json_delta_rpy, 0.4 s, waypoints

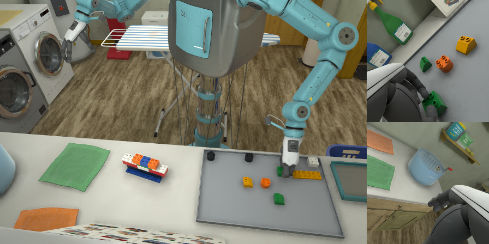R 476 -308 282, 0 0 -100, 100 0 0, 96, tips 15 -12 123, 21 106 124, 4 106 125. L 205 544 21, 0 0 -100, -78 -63 0, 7, tips 18 -30 106, 18 -62 107, 6 -43 71. Base. Camera 823 729 794, -48 -56 -68, -73 68 -5

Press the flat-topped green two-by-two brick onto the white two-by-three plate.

{"right": {"position": {"x": 0.1, "y": 0.1, "z": 0.0}}, "left": {"position": {"x": 23.2, "y": -21.1, "z": 37.6}, "rotation": {"roll": 0.1, "pitch": 0.0, "yaw": -1.0}, "grip": 0.00, "thumb": {"thumb_x": 0.2, "thumb_y": -7.2, "thumb_z": -2.9}, "index": {"index_x": 1.1, "index_y": 7.5, "index_z": -2.9}, "middle": {"middle_x": 0.0, "middle_y": -0.1, "middle_z": -4.9}}, "base": {"forward": -0.1, "left": 0.2, "turn_left": 0.0}}
